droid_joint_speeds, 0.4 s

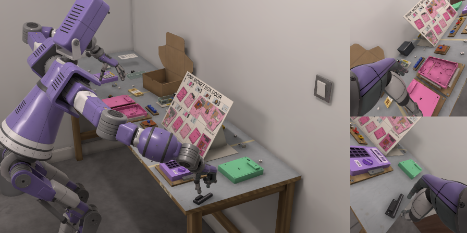R joints 81 89 -71 54 140 -56 -74, 410 -644 70, 2 0 -100, 94 34 2, 20, tips 15 22 124, 15 72 126, 6 43 74, -10 41 66. L joints 69 107 -45 129 95 -41 3, 401 337 171, 0 0 -100, -90 43 0, 96, tips 15 12 123, 21 -106 124, 4 -106 125, -13 -107 122. Torso joints 375. Base. Camera -375 -1980 1122, 40 81 -44, 89 -45 0

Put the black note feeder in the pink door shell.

[-0.06, 0.05, -0.03, 0.12, 0.07, 0.10, -0.01, 0.79, 0.000, 0.000, 0.000, 0.000, 0.000, 0.000, 0.000, 0.000, 0.000, 0.000, 0.000, 0.000, 0.00, 0.00, 0.00, 0.00, 0.00, 0.00, 0.00, 0.00, 0.000, 0.000, 0.000, 0.000, 0.000, 0.000, 0.000, 0.000, 0.000, 0.000, 0.000, 0.000, 0.000, 0.000, 0.000, 0.000]
